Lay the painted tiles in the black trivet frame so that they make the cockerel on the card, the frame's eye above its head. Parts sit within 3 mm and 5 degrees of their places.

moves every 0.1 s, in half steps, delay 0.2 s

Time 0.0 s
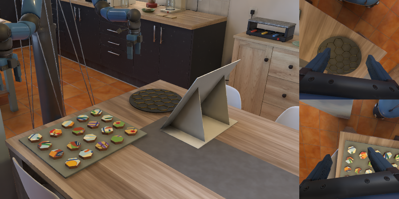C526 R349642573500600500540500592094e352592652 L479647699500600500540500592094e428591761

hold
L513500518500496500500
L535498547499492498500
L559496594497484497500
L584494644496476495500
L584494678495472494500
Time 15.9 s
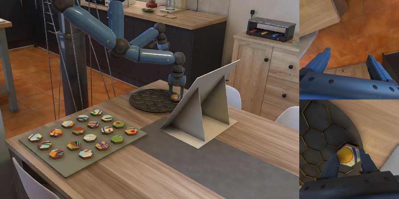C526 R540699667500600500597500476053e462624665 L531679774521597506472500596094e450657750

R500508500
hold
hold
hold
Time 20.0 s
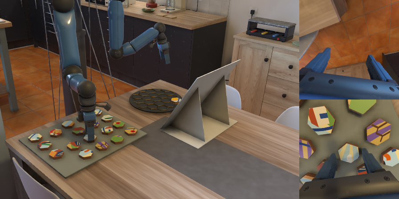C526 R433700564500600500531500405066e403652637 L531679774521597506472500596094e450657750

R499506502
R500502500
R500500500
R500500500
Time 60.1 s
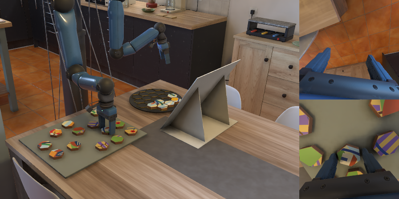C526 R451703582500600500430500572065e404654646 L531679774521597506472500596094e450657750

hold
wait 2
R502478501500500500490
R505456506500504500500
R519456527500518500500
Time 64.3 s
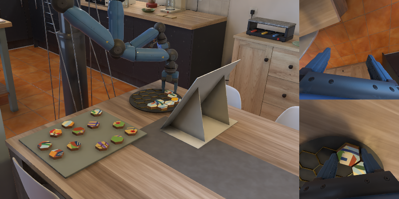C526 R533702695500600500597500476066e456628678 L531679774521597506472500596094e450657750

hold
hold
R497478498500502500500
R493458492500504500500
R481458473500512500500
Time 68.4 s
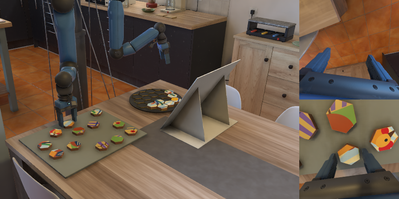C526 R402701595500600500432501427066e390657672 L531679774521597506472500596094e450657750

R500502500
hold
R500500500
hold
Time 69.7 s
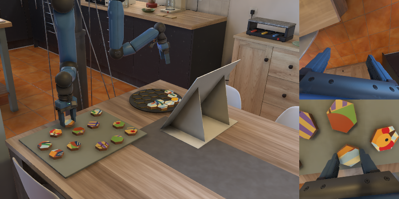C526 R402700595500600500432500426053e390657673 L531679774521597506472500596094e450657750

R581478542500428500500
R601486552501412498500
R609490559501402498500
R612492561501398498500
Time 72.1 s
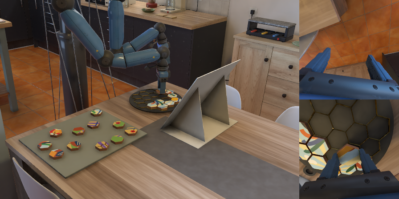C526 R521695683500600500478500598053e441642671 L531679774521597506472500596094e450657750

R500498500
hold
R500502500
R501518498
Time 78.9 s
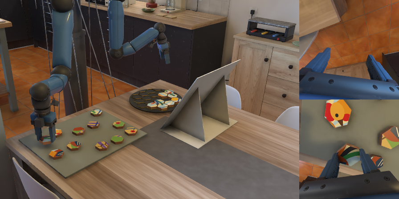C526 R390696551501600500599499484053e390650629 L531679774521597506472500596094e450657750

R587490587500410500500
R590492590500406500500
R590496590501404498500
R590500590503404500500
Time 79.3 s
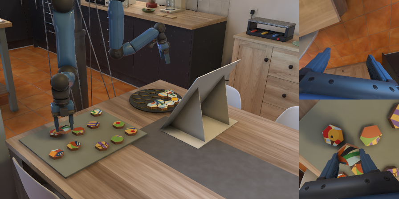C526 R407692569500600499589500545053e394655643 L531679774521597506472500596094e450657750

R590500589503406500500
R590500589501406498500
R592500591501406498500
R592500591501406498500
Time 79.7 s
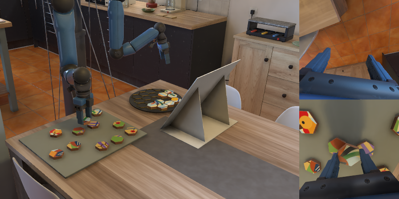C526 R427692588500600500537500593053e395657656 L531679774521597506472500596094e450657750

R590500589501406498500
R590500589501404498500
R592500591501404498500
R592498591501406498500
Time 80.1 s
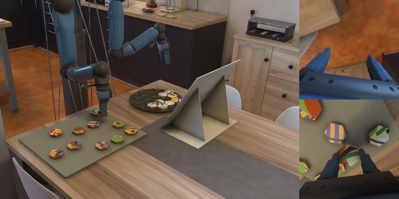C526 R446692608499600500466500594053e393657662 L531679774521597506472500596094e450657750

R593498589501406498500
R593500589501406498500
R593500589501406498500
R592500591501406498500
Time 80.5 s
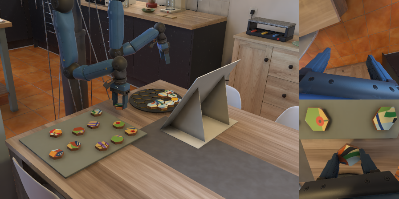C526 R466692628500600499412500548053e396657661 L531679774521597506472500596094e450657750

R593500592501404498500
R592502591501406498500
R587506584501412498500
R578510575501420498500
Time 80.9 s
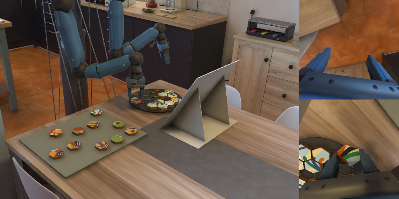C526 R486692648500600499402500478053e408656661 L531679774521597506472500596094e450657750

R560512559501440498500
R541514539501460498500
R521508519501480498500
hold
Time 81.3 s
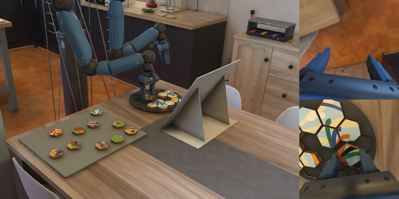C526 R500695663500600500427500432053e421652663 L531679774521597506472500596094e450657750

hold
R500500500500500500500
R500504500
R501518498
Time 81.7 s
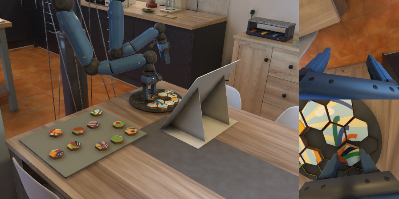C526 R502695664501600500431501428053e423651664 L531679774521597506472500596094e450657750

R501532498
R501530498
R501520498500500500513
R500508500
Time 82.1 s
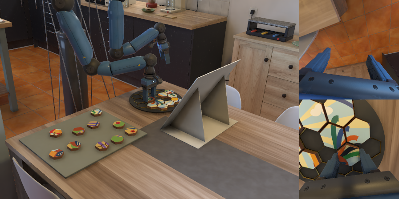C526 R502700664500600500431500428053e423652664 L531679774521597506472500596094e450657750

hold
hold
hold
hold
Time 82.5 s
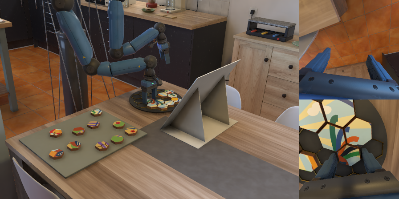C526 R502702664500600500431500428066e423652664 L531679774521597506472500596094e450657750

hold
R498478499500502500500
R494458498500508500500
R479458489500526500500
R459470478500550500500
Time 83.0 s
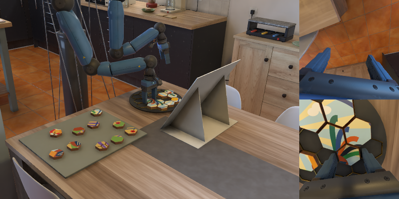C526 R502700664500600500430500428066e423652664 L531679774521597506472500596094e450657750

R442480468500574500500
R429488461502592501500
R422496457502602501500
R417500457499604502500
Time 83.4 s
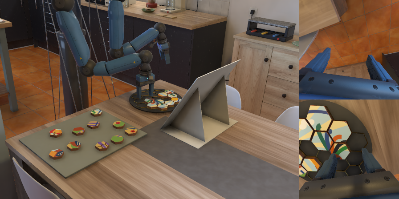C526 R494693659501600500409501458066e416654663 L531679774521597506472500596094e450657750

R417500457499604502500
R419500458502604501500
R420502456502606501500
R419502455499606502500
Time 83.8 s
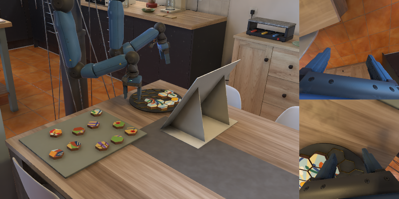C526 R476692650501600500406501534066e400657662 L531679774521597506472500596094e450657750

R419500455499606502500
R417500457500606500500
R417502457502604501500
R420506456500604503500
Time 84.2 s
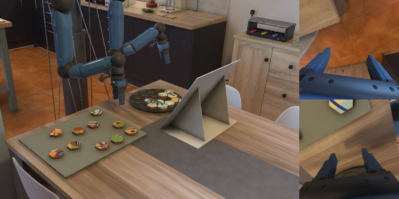C526 R458693640501600500460500592066e386657666 L531679774521597506472500596094e450657750

R426508458499598502500
R431512462499588502500
R446516471499568502500
R466516482499544502500
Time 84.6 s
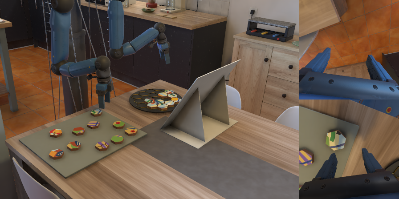C526 R441694631501600501536499593066e377655674 L531679774521597506472500596094e450657750

R485510491499522502500
R495504496
hold
hold
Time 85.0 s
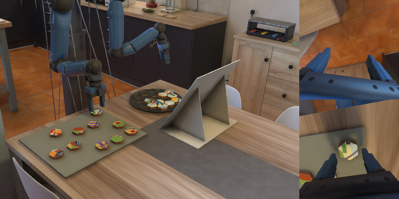C526 R433696626501600500568499574066e375654679 L531679774521597506472500596094e450657750

R499518502500500500500
R499534502
R499530502
R500518500500500500480
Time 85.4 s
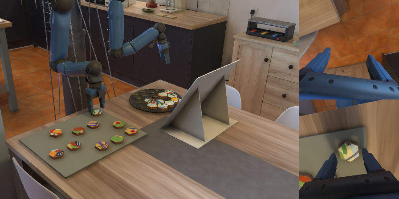C526 R432699626500600500568500573066e375654679 L531679774521597506472500596094e450657750

R500508500
R500504500
hold
hold
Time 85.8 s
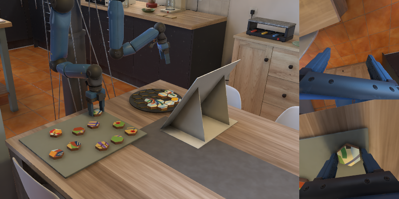C526 R432703626500600500568500573055e374654680 L531679774521597506472500596094e450657750

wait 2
R502478501500502500490
R506458502500508500500
R524458511501524498500
R545468520501544498500
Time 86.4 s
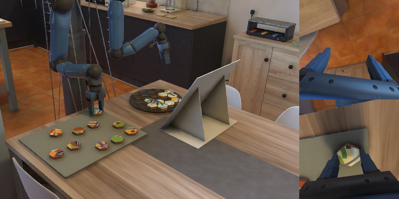C526 R432701627500600500568500573053e374654680 L531679774521597506472500596094e450657750

R564478529500564500500
R577486534500578500500
R583490536503584500500
R586492539501586498500
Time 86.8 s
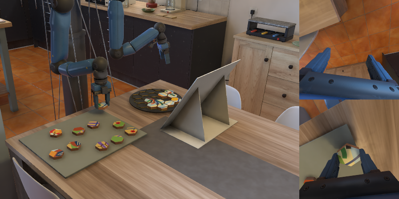C526 R441694630500600499588500548053e377656673 L531679774521597506472500596094e450657750

R588494540501588498500
R590498541501590498500
R592500541501592498500
R594504542501594498500
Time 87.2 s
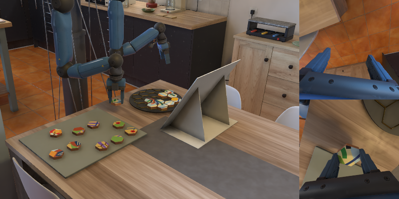C526 R460692639500600499599500485053e388657665 L531679774521597506472500596094e450657750

R592506541501594498500
R586508539501588498500
R571510532501572498500
R551514522501552498500
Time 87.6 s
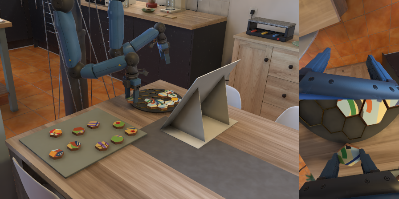C526 R480693648500600500565500424053e405656662 L531679774521597506472500596094e450657750

R529512512501532498500
R512506504
hold
hold
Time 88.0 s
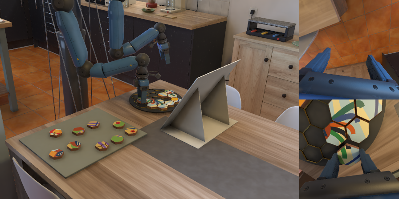C526 R492696653500600500529500404053e414654661 L531679774521597506472500596094e450657750

R498518499
R500534497
R500530497
R498516499498500499513
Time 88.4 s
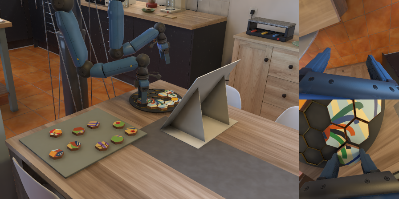C526 R492698653500600501528500404053e414654661 L531679774521597506472500596094e450657750

R500506500
hold
hold
hold
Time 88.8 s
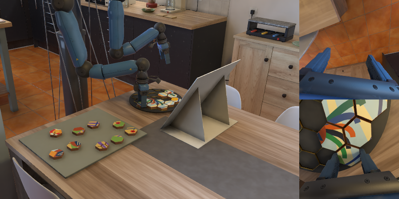C526 R492702653500600500528500404061e413654662 L531679774521597506472500596094e450657750

hold
R498478499
R496458492500498500500
R490458467500490500500
R482468441500480500500
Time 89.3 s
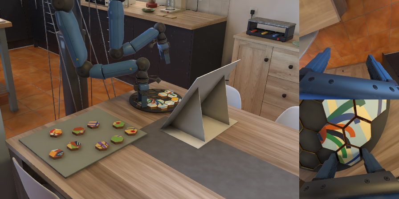C526 R492700653501600500528500404066e413654662 L531679774521597506472500596094e450657750

R473480414500470500500
R467488392499464502500
R465494382499460502500
R464498379500458500500
